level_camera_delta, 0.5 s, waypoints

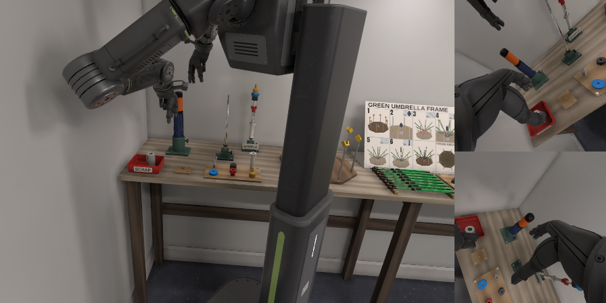R -103 199 1135, 10 98 -19, -45 21 87, 81, tips 13 -9 104, 20 88 105, 5 88 105, -8 34 55, -18 32 50. L -178 314 1020, 0 100 0, -5 0 -100, 60, tips 13 -3 104, 20 -75 105, 6 -75 105, -9 -33 56, -18 -33 50. Base. Camera 545, 2 39 92, 100 -6 0

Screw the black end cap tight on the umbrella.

done
